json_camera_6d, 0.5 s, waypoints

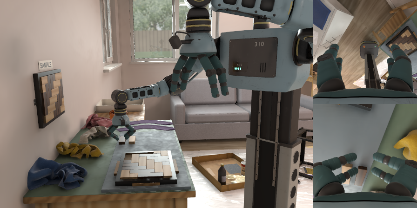R -173 181 1338, 2 98 19, -96 7 -27, 29, tips 19 -22 109, 19 23 109, -19 22 109, -19 -23 109. L 103 -39 666, 3 98 20, -66 -13 74, 112, tips 19 66 131, 19 -66 131, -19 -66 131, -19 66 131. Camera 491, -2 -98 -20
{"right": {"position": [-0.173, 0.181, 1.338], "rotation": [0.274, 0.174, -0.946, -0.962, 0.072, -0.265], "gripper": 0.029, "thumb": [0.019, -0.022, 0.109], "index": [0.019, 0.023, 0.109], "middle": [-0.019, 0.022, 0.109], "ring": [-0.019, -0.023, 0.109]}, "left": {"position": [0.103, -0.039, 0.666], "rotation": [-0.748, 0.150, -0.647, -0.664, -0.131, 0.736], "gripper": 0.112, "thumb": [0.019, 0.066, 0.131], "index": [0.019, -0.066, 0.131], "middle": [-0.019, -0.066, 0.131], "ring": [-0.019, 0.066, 0.131]}}

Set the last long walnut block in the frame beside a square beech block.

{"right": {"position": [-0.182, 0.174, 1.440], "rotation": [0.038, 0.196, -0.980, -0.999, 0.029, -0.033], "gripper": 0.029, "thumb": [0.019, -0.023, 0.109], "index": [0.019, 0.023, 0.109], "middle": [-0.019, 0.022, 0.109], "ring": [-0.019, -0.023, 0.109]}, "left": {"position": [0.103, -0.039, 0.667], "rotation": [-0.747, 0.150, -0.648, -0.665, -0.131, 0.735], "gripper": 0.112, "thumb": [0.019, 0.066, 0.131], "index": [0.019, -0.066, 0.131], "middle": [-0.019, -0.066, 0.131], "ring": [-0.019, 0.066, 0.131]}}
